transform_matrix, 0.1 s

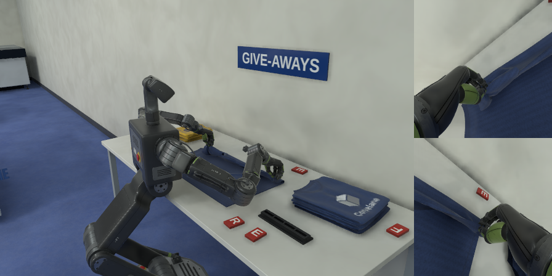R 576 -163 50, 15 3 -99, 97 19 16, 0, tips 17 48 121, 22 59 126, 5 55 124, -12 50 122, -28 51 109. L 432 315 84, 13 2 -99, -97 -20 -13, 0, tips 16 -53 119, 23 -60 126, 3 -55 124, -12 -52 121, -27 -54 110. Base. Camera -341 -1462 828, 37 87 -34, 91 -41 -3
right matrix: -0.190 0.970 0.154 0.576 0.982 0.188 0.027 -0.163 -0.003 0.157 -0.988 0.050; gripper: 0.000; thumb: 0.017 0.048 0.121; index: 0.022 0.059 0.126; middle: 0.005 0.055 0.124; ring: -0.012 0.050 0.122; little: -0.028 0.051 0.109
left matrix: 0.199 -0.971 0.130 0.432 -0.980 -0.198 0.017 0.315 0.009 -0.131 -0.991 0.084; gripper: 0.000; thumb: 0.016 -0.053 0.119; index: 0.023 -0.060 0.126; middle: 0.003 -0.055 0.124; ring: -0.012 -0.052 0.121; little: -0.027 -0.054 0.110
base: 0.000 0.000 0.000

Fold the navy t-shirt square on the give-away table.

right matrix: -0.190 0.968 0.162 0.570 0.982 0.188 0.028 -0.164 -0.003 0.164 -0.986 0.043; thumb: 0.021 0.080 0.099; index: 0.019 0.030 0.112; middle: 0.005 0.044 0.119
left matrix: 0.198 -0.972 0.129 0.421 -0.980 -0.198 0.017 0.313 0.009 -0.130 -0.991 0.066; thumb: 0.021 -0.080 0.100; index: 0.019 -0.033 0.113; middle: 0.005 -0.045 0.119
